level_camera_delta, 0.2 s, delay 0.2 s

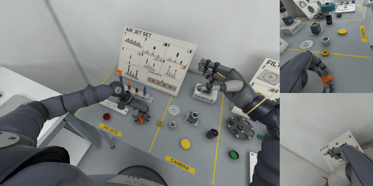R 186 276 268, -94 3 35, 35 6 94, 96, tips 15 -12 123, 21 106 124, 4 106 125, -13 107 122, -28 104 102. L 12 625 272, 6 91 -42, -99 0 -14, 15, tips 15 -25 125, 15 -68 126, 7 -43 74, -9 -40 66, -21 -39 60. Base. Head 16 54. Camera 1501, 0 81 59, 100 0 0

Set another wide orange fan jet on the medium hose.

L500500500500500500489t500493500i501507500m500500500r500500500l500500500 B500500500
